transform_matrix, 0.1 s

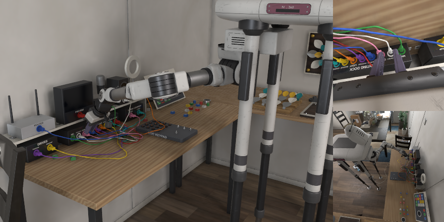R 817 267 77, 57 -1 -82, 0 100 -1, 23. Base. Camera -345 1354 665, 53 -79 -30, -83 -56 1
matrix: -0.820 0.003 0.572 0.817 -0.002 1.000 -0.008 0.267 -0.572 -0.008 -0.820 0.077; gripper: 0.023
base: 0.000 0.000 0.000

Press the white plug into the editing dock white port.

matrix: -0.819 0.003 0.573 0.832 -0.001 1.000 -0.007 0.267 -0.573 -0.006 -0.819 0.060
